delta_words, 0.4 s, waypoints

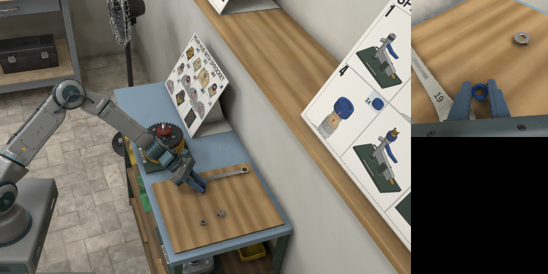R 36 1207 1095, 75 61 -25, -31 0 -95, 21. Base. Camera 2067, 3 66 75, 100 -4 0

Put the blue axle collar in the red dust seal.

R left 8 up 47 away 11 ccw 2 close 20 B500500500
